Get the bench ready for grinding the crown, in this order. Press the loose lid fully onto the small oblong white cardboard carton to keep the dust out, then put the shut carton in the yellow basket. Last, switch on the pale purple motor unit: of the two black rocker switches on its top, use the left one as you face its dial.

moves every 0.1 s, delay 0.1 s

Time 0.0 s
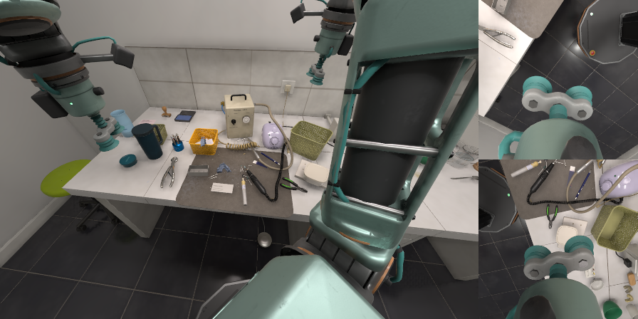C545 R550538363493599507508493599040e532491292 L440547311506600504526502403040e434497234

hold
R499501501
R495505504500499502500
R488513509500497504500e501501505
R479522515500495506500e502502507
R471530519500493508500e502503511
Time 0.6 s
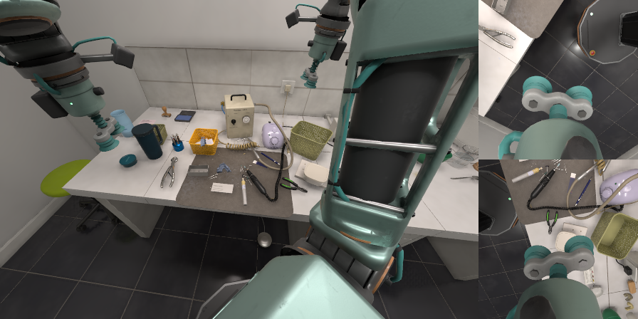C545 R545544367487599506504494600040e533491294 L440547311506600504526502403040e434497234

R464538521500491510500e502503514
R458546521500490510500e502504517
R453554519501490510500e502506518
R449560514503489509500e503507519
R448564507504487507500e502508519
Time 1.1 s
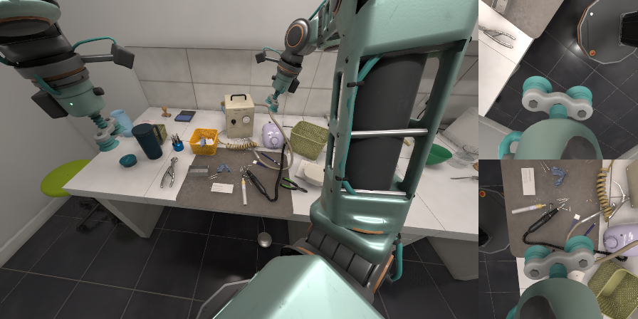C545 R521571377469595502487493599040e534494304 L440547311506600504526502403040e434497234

R449566497505486504500e503509520
R452566487507484502500e504509520
R457562478508482499500e504509519
R463557470510479496500e504510519
R470550464511476494500e505510518
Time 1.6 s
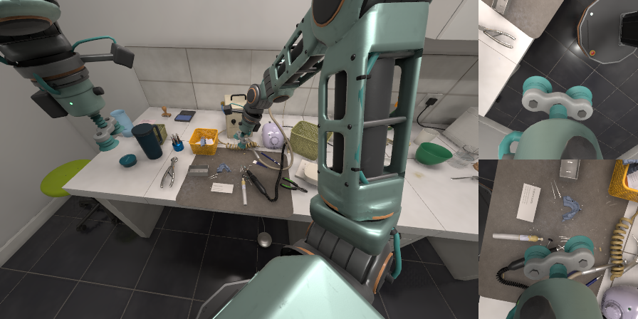C545 R497605369467595503456482588040e536500315 L440547311506600504526502403040e434497234

R476541461513474492500e505510517
R482531463514473492500e506509515 L500500500
R488522466514472492500e505509514
R492513471514473492500e505508512
R495507476515474493500e506507511
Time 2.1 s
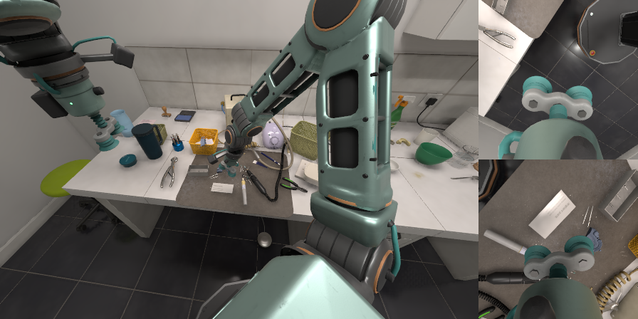C545 R488621350478597513416474548040e539505324 L440547311506600504526502403040e434497234

R497502481514477494500e505506509
R497499486512480495500e504505507
R498498490509484496500e503505506
R499498494507489497500e502503504
R499498497504494499500e501501502
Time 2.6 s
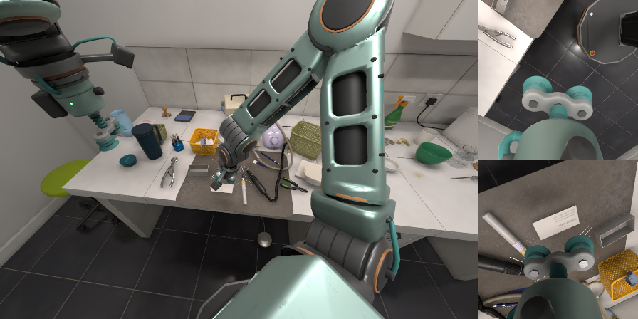C545 R486621343479594526404476510040e541508328 L440547311506600504526502403040e434497234

hold
hold
hold
R498512505499500497500
R495526510497500495500
R492539515495501493500
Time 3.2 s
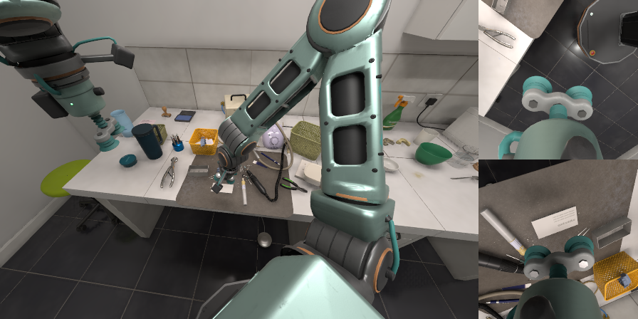C545 R485625344481595526403479508040e536511331 L440547311506600504526502403040e434497234

R491545518495501492500
R492543516496501493500
R495537512498501495500
R497526508
R498517505500500500500
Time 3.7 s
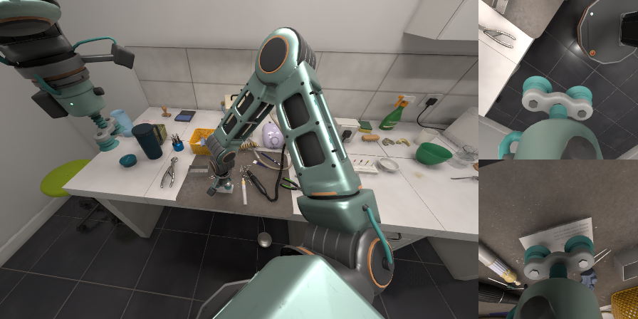C545 R482646352493598519401491511040e520527340 L440547311506600504526502403040e434497234

R498512504
R499510504
R500507503
hold
R500501499
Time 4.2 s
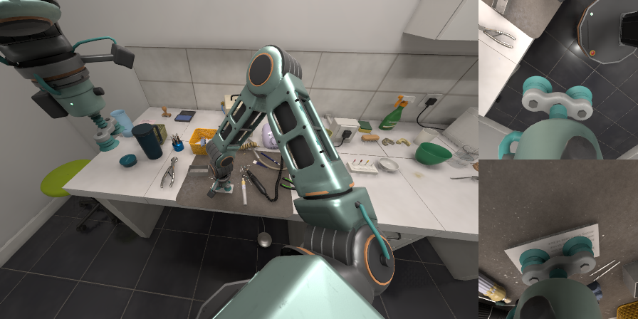C545 R481652354493598519401491511040e519531343 L440547311506600504526502403040e434497234

hold
R500501499500500500460
hold
hold
hold
hold
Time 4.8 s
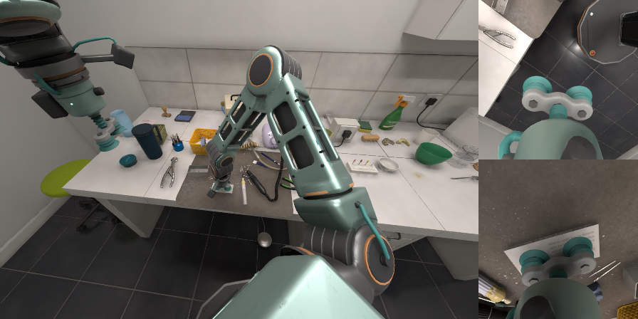C545 R481652354493598519401491511000e519531343 L440547311506600504526502403040e434497234

hold
R500499500
R500490500
R499478501e511485494
R494468505500498500500
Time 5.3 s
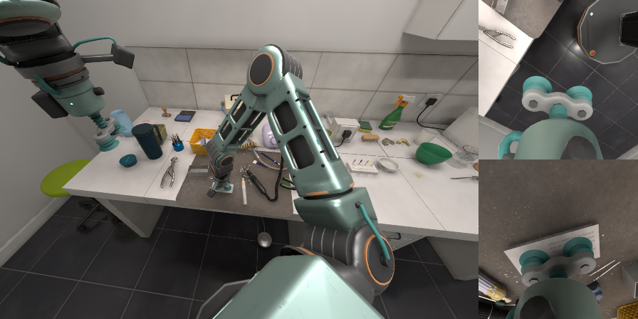C545 R481649354494598518401491512000e521527341 L440547311507600504526502403040e434497234

R486465511500497500500
R475477520501497500500
R465490528501497500500
R461497532501496501500
R461499532501496501500
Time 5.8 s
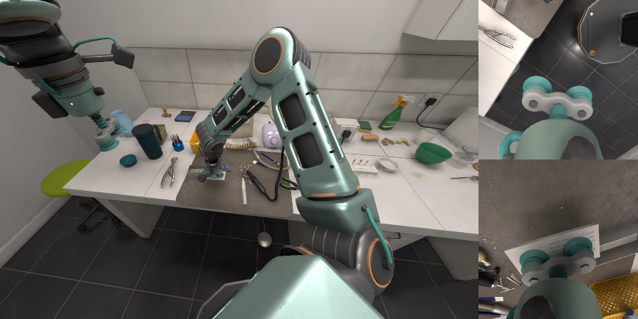C545 R469637364493598518401492506000e516525338 L440547311506600504526502403040e434497234

R463500531501496501500
R465501529501496501500
R475507520
R486513511501498501500
R495510505
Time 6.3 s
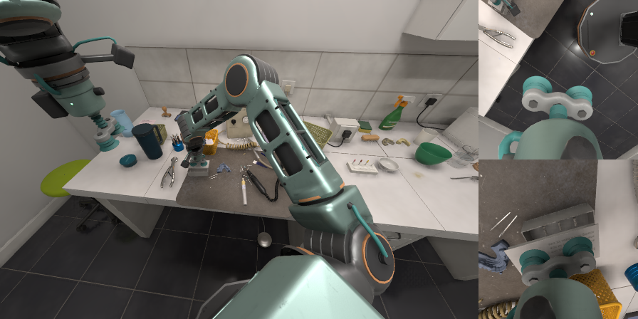C545 R452639378492598517400492500000e505536339 L440547311506600504526502403040e434497234

hold
hold
R500500500501500501500
R500500500
hold
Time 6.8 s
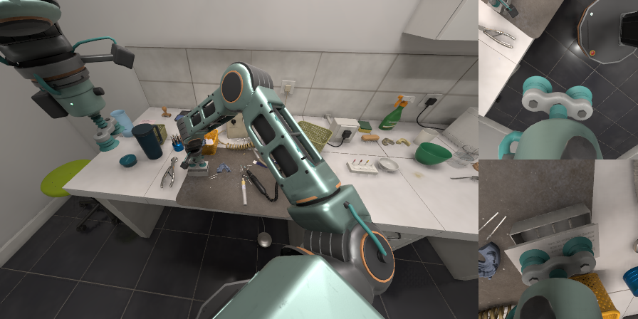C545 R451641379492598517400491499000e504536339 L440547311506600504526502403040e434497234

R500501500
R500505499
R499510498500500501500
R499510499
R500508500
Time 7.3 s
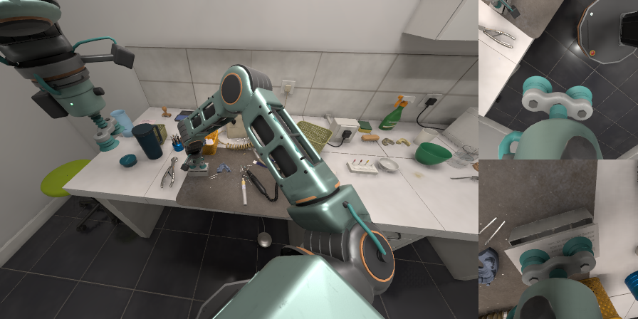C545 R451644378491598517400491500000e504538340 L440547311506600504526502403040e434497234

R500507500
R500507500
R500508500
R500509500
hold
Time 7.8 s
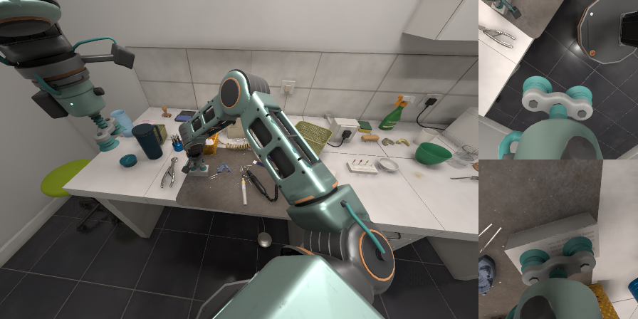C545 R450647379491598517400491500000e503540341 L440547311506600504526502403040e434498235

hold
hold
R500500500
R500492500
R500483501
R501476500500500501500
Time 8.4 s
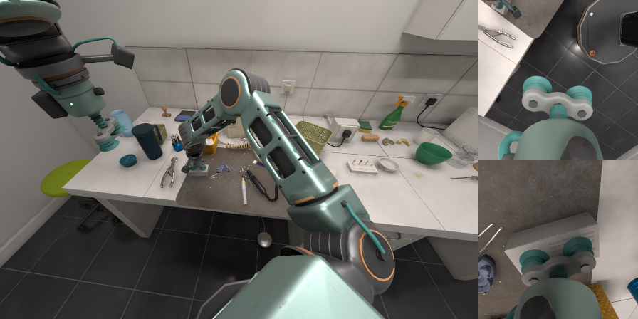C545 R451644378491598517400491499000e504537339 L440547311507600503526502403040e434497234

R501477500
R500481501
R500490501
hold
R500499500
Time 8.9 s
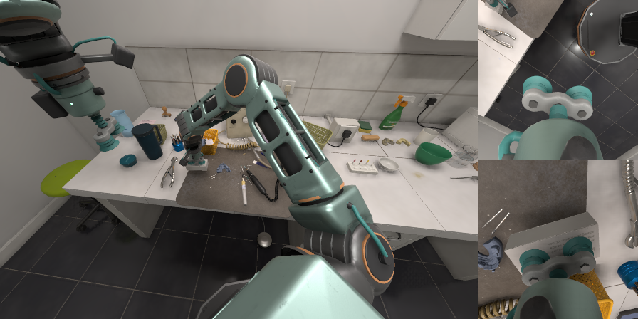C545 R451636378490598517400490499000e506533338 L440547311506600504526502403040e434497234

hold
R500497501
R500487501
R500476502501499500500
R500463502500498500500
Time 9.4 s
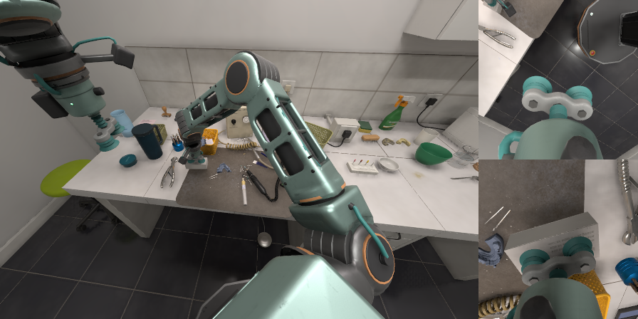C545 R451630378490598517400490498000e507530336 L440547311507600504526502403040e434497234

R500454505500497500500
R501456517500497500500
R501465529500497500500
R501481541500497500500
R501496548501497500500
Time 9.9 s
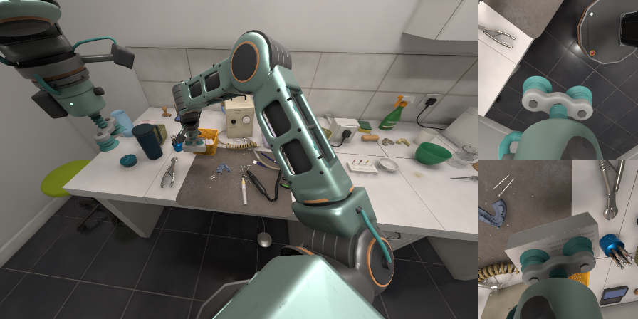C545 R451612390490598516401491493000e509525334 L440547311506600504526502403040e434497234

R501504551501497500500
R501506550501497501500
R501507549501498501500
R501507548501498501500
R500506540502498501500
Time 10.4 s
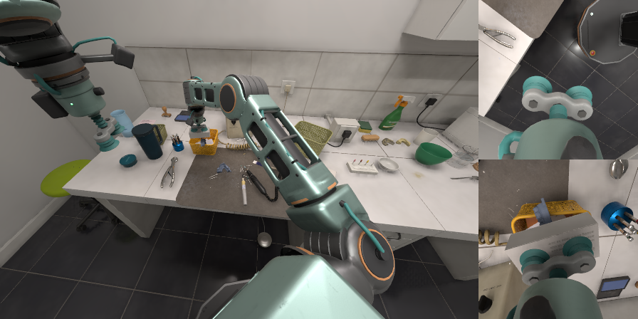C545 R452615417489598514401491488000e501548343 L440547311506600504526502403040e434497234

R500504529
R500501515501499500500
hold
hold
R500499501
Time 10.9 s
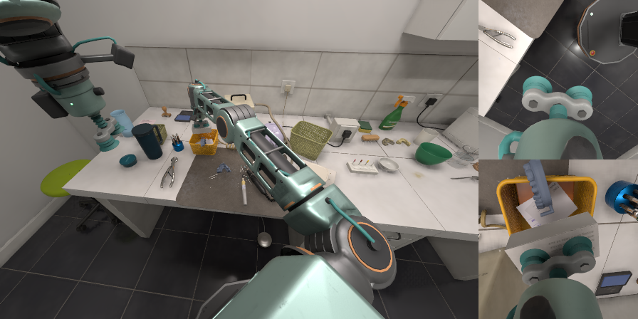C545 R452616424489598515401491486000e498562345 L440547311506600504526502403040e434497234

hold
hold
hold
hold
R500509502501501501500
R500520504
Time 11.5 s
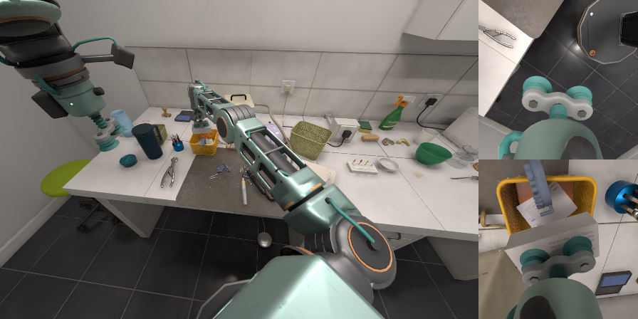C545 R452617425489598515401491486000e498563346 L440547311506600504526502403040e434497234

R499526504500501501500
R499526503
R499524502
R499521500
R500517498
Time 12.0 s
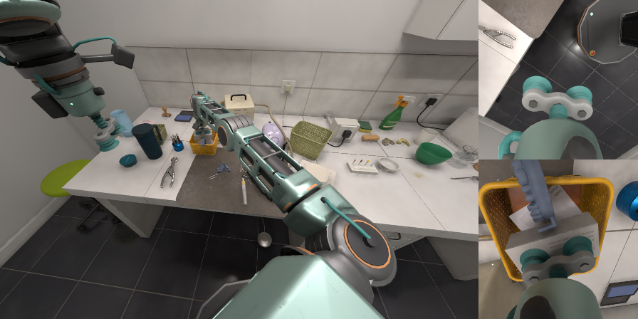C545 R452631425489598515401491487000e498572347 L440547311506600504526502403040e434497234

R500512497
R499509496
R499507496
hold
R500501500
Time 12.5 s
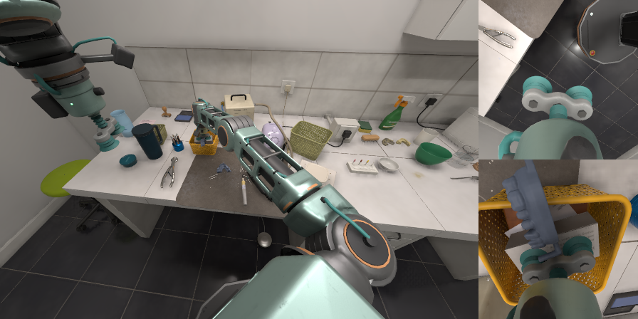C545 R451637423489598515401491487000e498570347 L440547311506600504526502403040e434497234

hold
hold
hold
R500499501499501500530
hold
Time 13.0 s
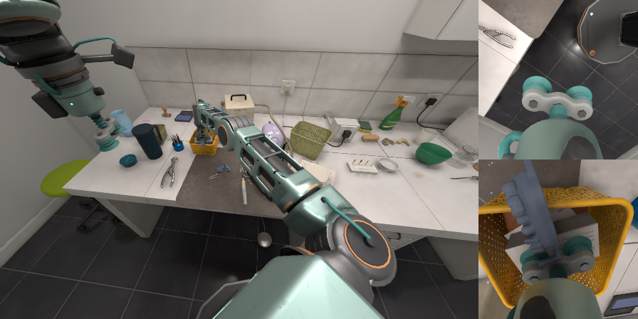C545 R451637423489598515401491487000e498571347 L440547311506600504526502403040e434497234

R500499501500500500500
hold
hold
hold
R500499500
